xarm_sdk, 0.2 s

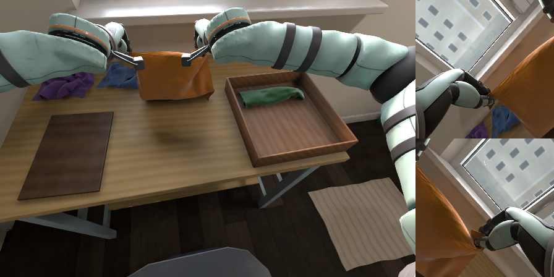R 667 -95 200, 43 3 -90, 90 8 43, 0, tips 14 31 105, 19 40 105, 3 40 106. L 668 94 201, 43 -4 -90, -90 8 -44, 0, tips 13 -35 105, 20 -42 105, 4 -38 105. Base. Camera 201 -16 490, 53 -14 -84, -18 -98 5
right.set_servo_cartesian([666.5, -95.2, 200.4, 154.6, 0.1, 94.7])
right.set_gripper_position(0)
right.move_thumb(13.5, 31.0, 105.1)
right.move_index(19.0, 40.4, 104.8)
right.move_middle(3.3, 40.3, 106.3)
left.set_servo_cartesian([667.8, 94.4, 200.8, -154.2, 0.1, -95.3])
left.set_gripper_position(0)
left.move_thumb(13.0, -35.2, 105.3)
left.move_index(19.7, -41.9, 105.5)
left.move_middle(4.3, -37.9, 104.7)
base.move(0.0, 0.0, 0.0)

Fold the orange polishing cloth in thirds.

right.set_servo_cartesian([643.1, -94.9, 184.3, 155.8, 0.1, 94.7])
right.move_thumb(14.0, 46.3, 99.6)
right.move_index(16.6, 31.1, 100.5)
right.move_middle(3.9, 34.0, 102.9)
left.set_servo_cartesian([644.1, 94.3, 184.4, -155.3, 0.1, -95.3])
left.set_gripper_position(4)
left.move_thumb(14.1, -50.7, 99.3)
left.move_index(17.0, -32.3, 101.7)
left.move_middle(4.3, -34.0, 102.5)
